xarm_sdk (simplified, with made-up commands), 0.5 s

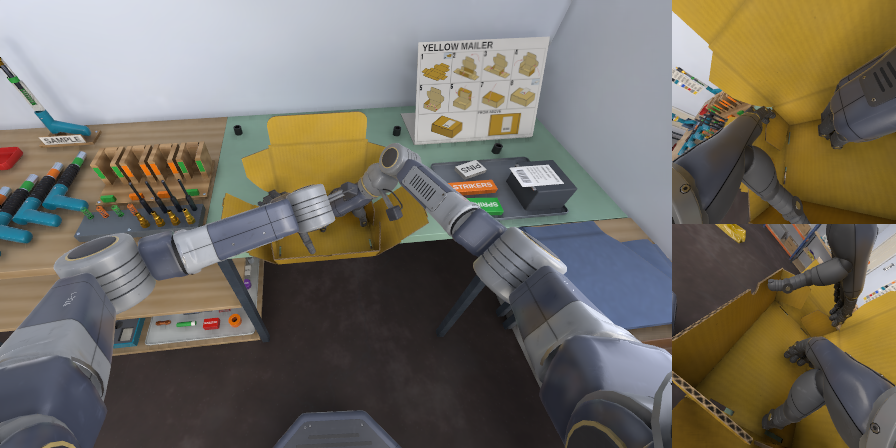R 597 -41 775, 12 3 -99, -9 100 2, 92, tips 14 -8 124, 19 99 125, 4 98 125, -12 99 122, -28 99 105. L 555 78 826, 6 4 -100, -86 -51 -7, 96, tips 16 36 107, 21 -130 107, 3 -130 108, -13 -131 104, -31 -125 83. Base. Camera 102 -2 1399, 63 -3 -78, -4 -100 0
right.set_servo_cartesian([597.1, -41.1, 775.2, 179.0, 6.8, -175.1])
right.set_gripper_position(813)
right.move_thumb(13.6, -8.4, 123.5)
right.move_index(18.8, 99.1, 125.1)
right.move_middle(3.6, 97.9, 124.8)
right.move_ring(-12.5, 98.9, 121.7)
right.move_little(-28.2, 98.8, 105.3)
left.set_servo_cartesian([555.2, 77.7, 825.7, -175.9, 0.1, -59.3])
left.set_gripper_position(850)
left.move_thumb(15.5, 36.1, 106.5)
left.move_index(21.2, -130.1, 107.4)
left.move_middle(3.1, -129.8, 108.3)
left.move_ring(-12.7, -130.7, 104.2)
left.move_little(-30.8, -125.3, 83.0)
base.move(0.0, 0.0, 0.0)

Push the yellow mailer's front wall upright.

right.set_servo_cartesian([595.7, -44.3, 760.9, 178.9, 6.0, -174.6])
right.set_gripper_position(676)
right.move_thumb(14.7, -3.8, 124.7)
right.move_index(20.9, 97.5, 125.7)
right.move_middle(4.0, 97.4, 125.2)
right.move_ring(-12.5, 98.6, 121.8)
right.move_little(-28.1, 98.8, 105.7)
left.set_servo_cartesian([558.1, 75.8, 816.4, -175.0, 0.2, -58.0])
left.move_thumb(15.7, 36.0, 106.6)
left.move_middle(4.7, -125.8, 110.7)
left.move_ring(-12.6, -131.3, 103.9)
left.move_little(-30.3, -125.5, 83.0)
base.move(0.2, -0.1, 0.0)
